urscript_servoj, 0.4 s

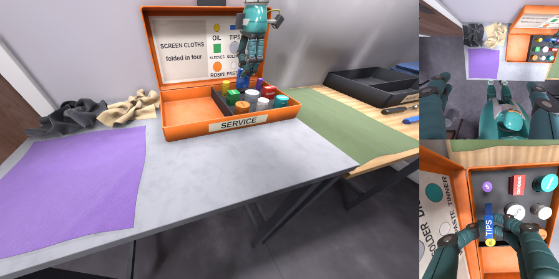R joints 93 44 -92 51 -74 77 23, 612 -249 96, 1 0 -100, -100 -2 -1, 9, tips 0 -14 145, 12 13 147, -12 12 147. L joints 126 49 -75 61 -66 115 -44, 483 147 469, 0 0 -100, 0 -100 0, 126, tips 0 75 145, 12 -74 147, -12 -74 147. Torso joints 484. Base. Head -15 42. Camera 189 -22 227, 72 -19 -67, -26 -97 0
servoj([1.6314, 0.7613, -1.6137, 0.8844, -1.2982, 1.3436, 0.3986]) # right
rq_move(236) # right
set_thumb([0.000, -0.014, 0.145]) # right
set_index([0.012, 0.013, 0.147]) # right
set_middle([-0.012, 0.012, 0.147]) # right
servoj([2.1918, 0.8498, -1.3135, 1.0681, -1.1443, 2.0133, -0.7665]) # left
rq_move(0) # left
set_thumb([0.000, 0.075, 0.145]) # left
set_index([0.012, -0.074, 0.147]) # left
set_middle([-0.012, -0.074, 0.147]) # left
set_torso([0.484])
set_base([0.000, 0.000, 0.0000])
set_head([-0.2619, 0.7338])

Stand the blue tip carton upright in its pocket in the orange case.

servoj([1.6166, 0.7528, -1.6156, 0.8785, -1.3040, 1.3278, 0.3973]) # right
rq_move(255) # right
set_thumb([0.000, -0.005, 0.142]) # right
set_index([0.012, 0.007, 0.144]) # right
set_middle([-0.012, 0.005, 0.144]) # right
